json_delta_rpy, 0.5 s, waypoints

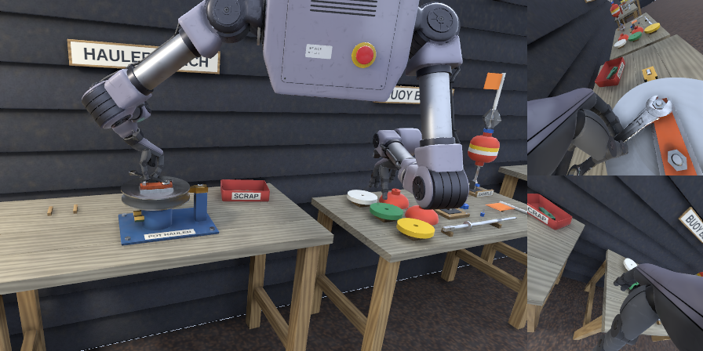R 327 -288 181, 0 0 -100, 100 0 0, 96, tips 15 -12 123, 26 105 124, 5 106 125, -16 106 122, -40 102 103. L 384 495 158, -12 -2 -99, -74 67 8, 13, tips 15 -24 126, 21 -53 123, 5 -52 122, -12 -43 56, -28 -40 51. Base. Camera -827 153 580, 95 -4 -31, -1 -100 8

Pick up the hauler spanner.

{"right": {"position": {"x": 2.7, "y": -2.4, "z": 1.3}, "rotation": {"roll": -0.1, "pitch": -0.1, "yaw": 0.0}, "thumb": {"thumb_x": -0.1, "thumb_y": 0.1, "thumb_z": 0.0}}, "left": {"position": {"x": 9.9, "y": -7.9, "z": 0.7}, "rotation": {"roll": -0.4, "pitch": -0.7, "yaw": 0.2}, "grip": 0.00, "thumb": {"thumb_x": 2.5, "thumb_y": -29.8, "thumb_z": -9.2}, "index": {"index_x": 0.2, "index_y": 2.9, "index_z": -0.5}, "middle": {"middle_x": 0.0, "middle_y": 1.1, "middle_z": -0.6}, "ring": {"ring_x": 0.1, "ring_y": 0.0, "ring_z": -0.1}, "little": {"little_x": 0.3, "little_y": 0.3, "little_z": 0.0}}, "base": {"forward": 0.4, "left": 0.1, "turn_left": 0.0}}
